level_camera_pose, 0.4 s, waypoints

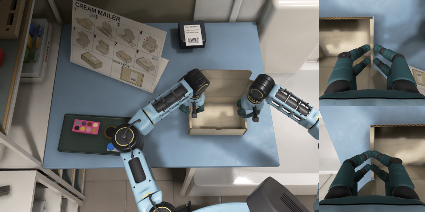R 354 1213 527, 0 100 1, -100 0 1, 0, tips 18 -6 132, 19 6 131, -19 3 129, -19 -9 131. L 127 1187 532, 0 100 0, -100 0 2, 7, tips 18 11 131, 19 -11 131, -19 -12 131, -19 12 131. Base. Camera 2159, 0 91 41, 100 0 0
R588803382500600501400500501000t500500500i500500500m500500500r500500500 L532797383500600500400500502007t500500500i500500500m500500500r500500500 B500500500

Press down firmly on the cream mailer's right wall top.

R589808382500600500400500501000t500508497i500490496m500493498r500510497
